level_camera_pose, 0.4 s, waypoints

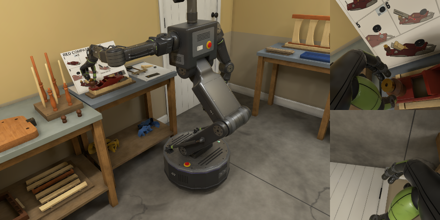R 302 1008 1933, -11 -4 99, -20 98 2, 70, tips 15 5 124, 24 89 125, 6 90 126, -10 40 66, -22 39 60. L -522 564 1534, 1 100 -1, 87 -2 -50, 34, tips 15 -22 124, 24 -70 125, 6 -71 125, -10 -40 64, -21 -40 57. Base. Camera 1443, -3 48 88, 100 7 0
R576752733489496599480598502070t500500500i500500500m500500500r500500500l500500500 L369641633501600499587498450034t500500500i500500500m500500500r500500500l500500500 B500500500

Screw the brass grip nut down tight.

L369641634501600499597500523033t500499500r500500502l500500502
